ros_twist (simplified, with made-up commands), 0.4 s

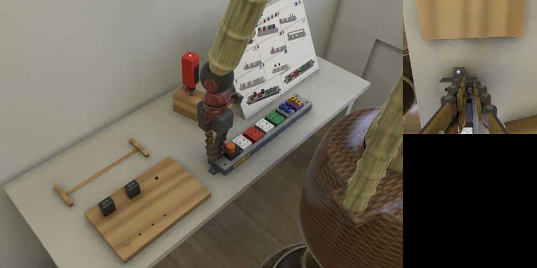R 365 293 51, 0 0 -100, 96 29 1, 14. Base. Camera -268 649 879, 62 -31 -72, -44 -90 0

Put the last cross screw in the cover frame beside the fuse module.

twist: {linear: {x: -0.001, y: 0.003, z: 0.007}, angular: {x: 0.00, y: 0.00, z: 0.00}}
gripper: {position: 0.021}
cmd_vel: {linear: {x: 0.000, y: 0.000}, angular: {z: 0.000}}
